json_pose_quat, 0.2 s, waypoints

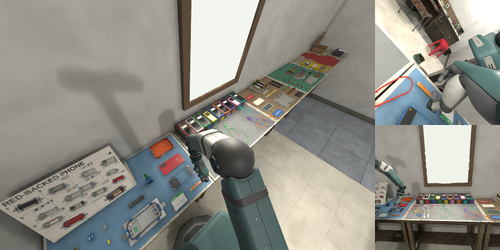R 188 381 74, -22 -1 -97, -4 -100 1, 17, tips 17 24 106, 17 70 108, 6 43 75. Base. Head 52 50. Camera -14 234 825, 40 51 -77, 79 -62 0
{"arm": {"position": [0.188, 0.381, 0.074], "rotation": [0.005, 0.993, -0.018, -0.113], "gripper": 0.017, "thumb": [0.017, 0.024, 0.106], "index": [0.017, 0.070, 0.108], "middle": [0.006, 0.043, 0.075]}, "base": [0.000, 0.000, 0.000], "head": [0.908, 0.873]}

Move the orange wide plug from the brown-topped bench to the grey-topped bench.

{"arm": {"position": [0.190, 0.380, 0.073], "rotation": [0.005, 0.993, -0.017, -0.120], "thumb": [0.017, 0.023, 0.106]}, "base": [0.009, 0.000, 0.000], "head": [0.905, 0.872]}
